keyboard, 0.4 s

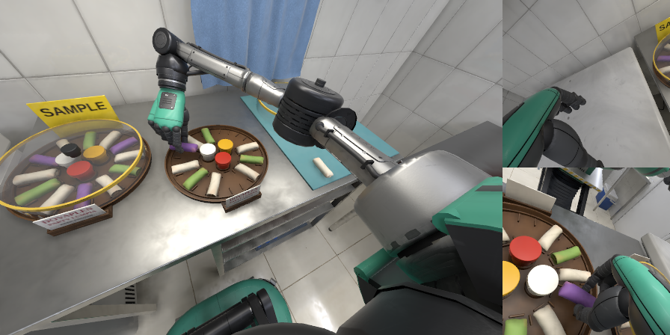R -154 337 338, 0 100 0, -7 0 -100, 9, tips 15 31 124, 15 65 125, 7 45 63, -10 43 55, -22 42 51. L -535 88 -80, 0 100 0, 71 0 -71, 96, tips 15 12 123, 21 -106 124, 4 -106 125, -13 -107 122, -28 -104 102. Base. Head -26 38. Camera 387, 8 77 63, 99 -11 0

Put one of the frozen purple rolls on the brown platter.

R> d1 f22 s1 x9
